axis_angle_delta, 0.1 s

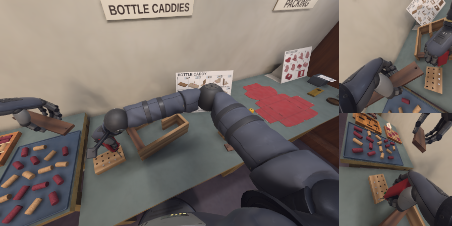R 415 193 192, 1 1 -100, 49 87 1, 36, tips 16 22 124, 21 73 125, 4 72 125, -12 69 122, -27 68 109. L 471 361 324, 0 -1 -100, -88 48 0, 40, tips 15 -19 124, 21 -74 125, 4 -74 125, -13 -74 122, -28 -69 109. Base. Head -12 47. Camera 129 -16 653, 67 -14 -73, -21 -98 0

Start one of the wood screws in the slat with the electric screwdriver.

right position: 0.0 0.0 1.5; rotation: 0.65 -0.76 0.02 0.1; gripper: 2.1; thumb: 0.1 3.5 -1.3; index: -0.1 -2.2 -0.6; middle: 0.1 -1.0 -0.4; ring: 0.1 -0.7 -0.2; little: 0.0 0.0 0.0
left position: 0.0 0.0 0.1; rotation: 0.80 -0.58 -0.14 0.1; gripper: 2.5; thumb: 0.0 -1.9 -0.4; index: 0.0 1.0 -0.2; middle: 0.0 0.8 -0.2; ring: 0.0 0.3 0.0; little: 0.0 0.0 0.0
base: 0.0 0.0 0.0
